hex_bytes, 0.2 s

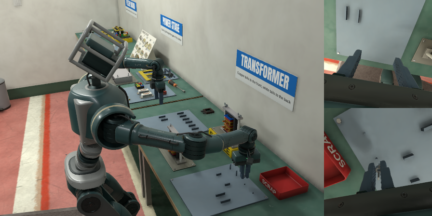R 331 917 1206, 1 100 1, -99 1 -16, 11. L -46 780 1744, 0 100 0, 34 0 -94, 67. Base. Camera 1776, -2 43 90, 100 4 0

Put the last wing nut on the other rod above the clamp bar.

65092C70D7EF810719FF3800800800800800800637800800800
